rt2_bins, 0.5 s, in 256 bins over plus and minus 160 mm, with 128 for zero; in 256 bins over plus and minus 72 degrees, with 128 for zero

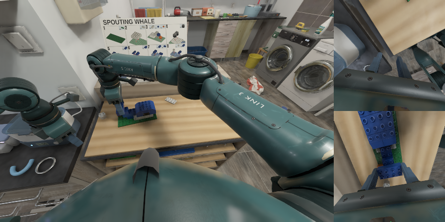R 486 150 97, 0 0 -100, -99 -14 0, 62. L 344 296 94, 0 0 -100, -70 -72 0, 41. Base. Head -7 48. Camera 107 -10 463, 66 -9 -74, -13 -99 0

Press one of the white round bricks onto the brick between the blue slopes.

0 128 128 133 128 128 128 76 135 127 128 128 128 128 159 128 128 128 128 128
